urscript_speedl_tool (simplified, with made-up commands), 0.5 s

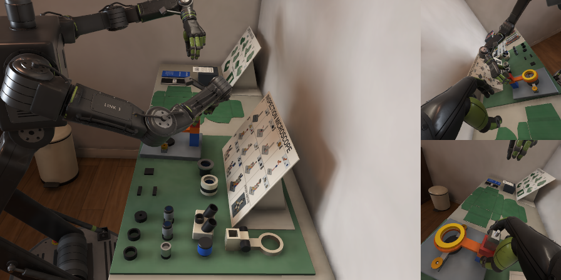R -19 634 1133, -34 94 1, 3 0 100, 51, tips 15 13 125, 24 80 126, 7 80 125, -10 41 60, -22 40 54. L -49 465 1367, 7 98 -17, -38 18 91, 51, tips 15 -14 124, 24 -80 125, 6 -80 125, -10 -41 66, -21 -39 59. Base. Camera 778, 3 54 84, 100 -6 0

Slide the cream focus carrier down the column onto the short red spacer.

right: speedl(in_tool([0.000, 0.000, -0.075, 0.00, 0.00, 0.00]), a=5)
right: rq_move(121)
right: set_thumb([0.000, 0.002, 0.000])
right: set_index([0.000, 0.000, 0.000])
right: set_middle([0.000, 0.000, 0.000])
right: set_ring([0.000, -0.001, 0.006])
right: set_little([0.000, 0.000, 0.004])
left: speedl(in_tool([0.000, 0.000, 0.000, 0.00, 0.00, 0.00]), a=5)
left: rq_move(120)
left: set_thumb([0.000, 0.000, 0.000])
left: set_index([0.000, 0.000, 0.000])
left: set_middle([0.000, 0.000, 0.000])
left: set_ring([0.000, 0.000, 0.000])
left: set_little([0.000, 0.000, 0.000])
set_base([0.000, 0.000, 0.000])
